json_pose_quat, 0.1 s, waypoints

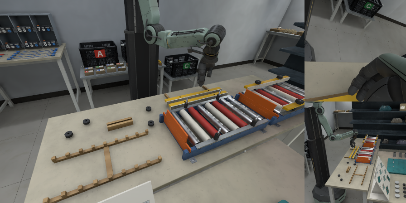R 320 360 121, 24 -2 -97, -92 32 -23, 32, tips 20 30 149, 30 81 150, 8 82 150, -13 48 80. Base. Camera 1017 83 487, -81 0 -59, -1 100 2
{"arm": {"position": [0.320, 0.360, 0.121], "rotation": [0.093, -0.580, 0.806, -0.077], "gripper": 0.032, "thumb": [0.020, 0.030, 0.149], "index": [0.030, 0.081, 0.150], "middle": [0.008, 0.082, 0.150], "ring": [-0.013, 0.048, 0.080]}, "base": [0.000, 0.000, 0.000]}

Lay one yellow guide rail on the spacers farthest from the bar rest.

{"arm": {"position": [0.316, 0.348, 0.084], "rotation": [0.102, -0.774, 0.620, -0.074], "thumb": [0.020, 0.031, 0.149]}}
